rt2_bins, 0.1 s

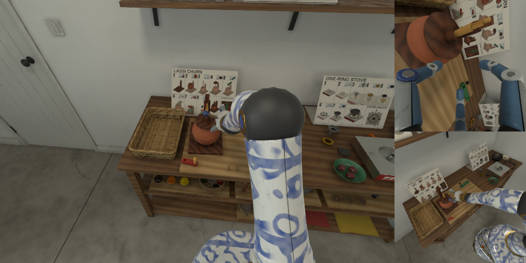R 677 99 243, 77 7 -63, 46 -74 49, 77, tips 0 -46 146, 42 25 147, -38 22 146. Base. Camera 21 158 825, 70 7 -71, 9 -100 0

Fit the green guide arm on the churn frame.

0 121 112 118 110 127 138 122 128 123 129 131 129 128 122 132 129 128 128 128
